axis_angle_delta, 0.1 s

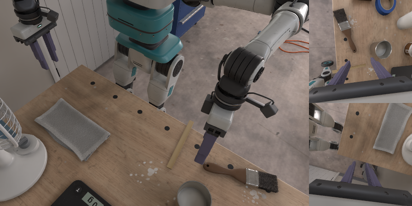R 467 -84 115, 0 0 -100, 99 15 0, 38. L 442 528 121, 21 1 -98, 97 16 21, 80. Camera 769 559 665, -53 -33 -78, -57 82 5

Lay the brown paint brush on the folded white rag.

right position: 0.0 0.0 0.0
left position: -0.6 3.8 0.4; rotation: 0.44 -0.27 0.86 3.5
